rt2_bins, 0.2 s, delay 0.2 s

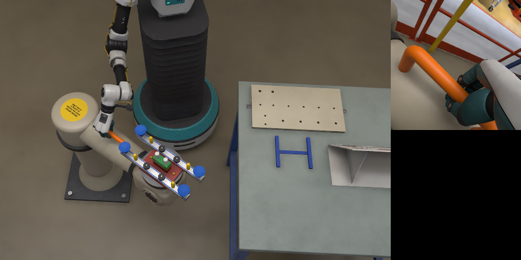R 476 -400 783, 0 0 -100, 81 -58 0, 0, tips 19 42 122, 24 51 125, 5 37 117, -10 43 56, -22 42 51. Base. Camera 1437 -247 2524, -46 12 -88, 22 98 2

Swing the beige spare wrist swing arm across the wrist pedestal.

0 135 115 128 128 129 116 255 128 128 128 128 128 128 128 128 128 128 128 128 128 128 128 128 128 128
